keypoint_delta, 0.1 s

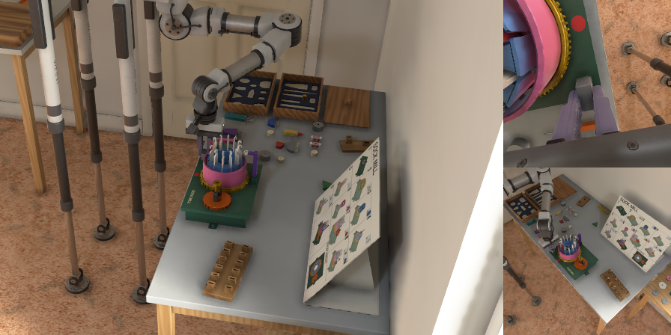R -84 1189 1683, 0 100 -1, -99 0 16, 15. Base. Camera 1272, 3 59 80, 100 -5 0

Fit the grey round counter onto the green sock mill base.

R500500500511500498489500502 B500500500
